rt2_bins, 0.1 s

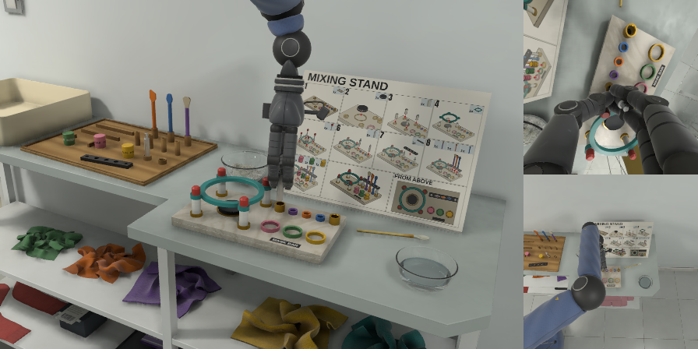R 819 -444 91, -18 -14 -97, -75 -62 23, 0, tips 0 -6 176, 15 8 177, -15 6 178. Base. Camera 134 -1138 518, 62 68 -40, 75 -66 3

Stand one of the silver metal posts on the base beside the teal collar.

0 128 128 127 126 130 128 255 128 128 128 128 128 128 128 128 128 128 128 128
